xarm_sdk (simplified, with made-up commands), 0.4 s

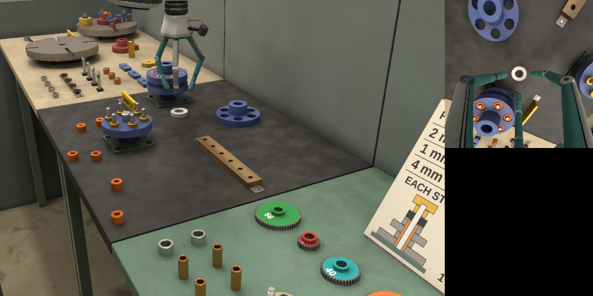R 614 127 76, 0 0 -100, -100 -1 0, 59, tips 0 -36 199, 31 18 200, -32 18 200. Base. Camera 100 -1052 524, 43 79 -44, 88 -48 1
arm.set_servo_cartesian([613.8, 126.6, 75.9, 179.8, -0.1, -89.6])
arm.set_gripper_position(289)
arm.move_thumb(0.0, -36.0, 199.4)
arm.move_index(31.4, 17.9, 199.7)
arm.move_middle(-31.5, 17.8, 199.7)
base.move(0.0, 0.0, 0.0)

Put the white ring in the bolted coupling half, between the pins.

arm.set_servo_cartesian([613.7, 126.7, 56.1, 179.9, -0.1, -89.6])
arm.set_gripper_position(291)
arm.move_thumb(0.0, -36.2, 199.4)
arm.move_middle(-31.4, 18.2, 199.6)
base.move(0.0, 0.1, 0.0)
